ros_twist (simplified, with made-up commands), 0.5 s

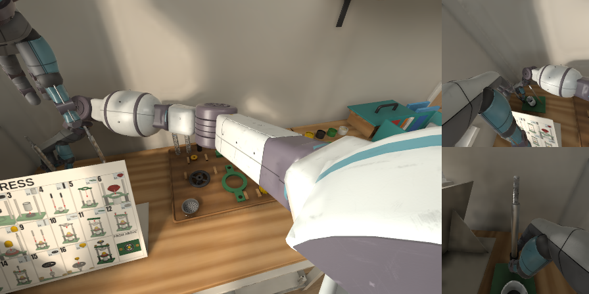R 889 -78 111, -32 36 -88, 77 64 -1, 6, tips 22 40 153, 24 77 155, 9 56 79. L 618 -133 455, 0 0 -100, -100 1 0, 119, tips 22 14 152, 30 -130 154, 6 -130 154. Base. Head -52 42. Camera 181 -66 637, 46 -59 -66, -79 -62 0

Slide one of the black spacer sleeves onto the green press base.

right_twist: {linear: {x: 0.001, y: 0.000, z: -0.024}, angular: {x: 0.00, y: 0.00, z: 0.00}}
right_gripper: {position: 0.007}
right_thumb: {thumb_x: -0.004, thumb_y: -0.034, thumb_z: 0.010}
right_index: {index_x: -0.006, index_y: 0.037, index_z: 0.012}
right_middle: {middle_x: 0.000, middle_y: 0.000, middle_z: 0.000}
left_twist: {linear: {x: 0.000, y: 0.000, z: 0.000}, angular: {x: 0.00, y: 0.00, z: 0.00}}
left_gripper: {position: 0.119}
left_thumb: {thumb_x: 0.000, thumb_y: 0.000, thumb_z: 0.000}
left_index: {index_x: 0.000, index_y: 0.000, index_z: 0.000}
left_middle: {middle_x: 0.000, middle_y: 0.000, middle_z: 0.000}
cmd_vel: {linear: {x: 0.000, y: 0.000}, angular: {z: 0.000}}
head: {pan: 0.00, tilt: 0.00}
